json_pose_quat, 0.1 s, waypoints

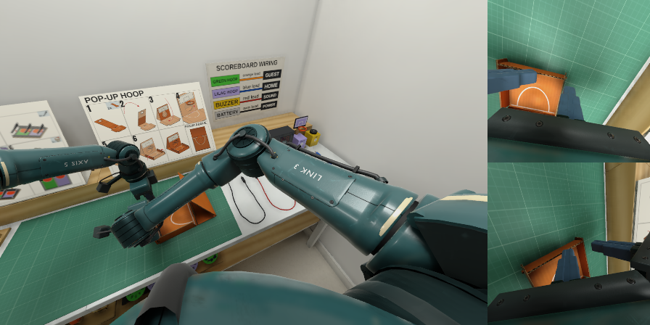R 474 160 52, 62 12 -77, 76 12 63, 0. L 550 160 61, -1 -1 -100, 98 18 -1, 0. Base. Camera 109 -29 546, 70 -26 -66, -34 -94 0
{"right": {"position": [0.474, 0.160, 0.052], "rotation": [0.210, 0.609, 0.718, 0.264], "gripper": 0.000}, "left": {"position": [0.550, 0.160, 0.061], "rotation": [0.002, -0.640, -0.768, 0.005], "gripper": 0.000}, "base": [0.000, 0.000, 0.000]}

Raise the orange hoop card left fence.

{"right": {"position": [0.474, 0.160, 0.062], "rotation": [0.210, 0.609, 0.719, 0.262]}, "left": {"position": [0.550, 0.162, 0.065], "rotation": [0.000, -0.644, -0.765, 0.005]}}
